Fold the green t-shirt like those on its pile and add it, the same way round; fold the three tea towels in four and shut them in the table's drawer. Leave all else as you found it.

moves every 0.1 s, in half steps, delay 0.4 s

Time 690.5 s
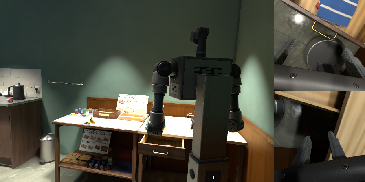C506 R628631664485595529472468591034e680591583 L545620635503597524600495507099e535592551

B506500587
B506500588
B505500586
B505500584
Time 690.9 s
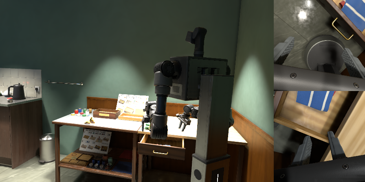C506 R605631668480595525454468583034e672591601 L530620621498597524596495528099e539592535

B505500582
B505500580
B505500578
B505500573
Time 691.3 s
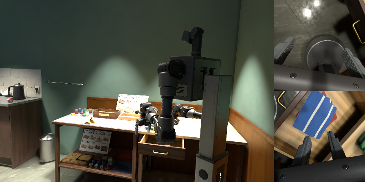C506 R573631664473595518432468566034e658591617 L515620598491597523584495554099e546592520

B504500569
B504500564
B503500557
L501500502 B503500550
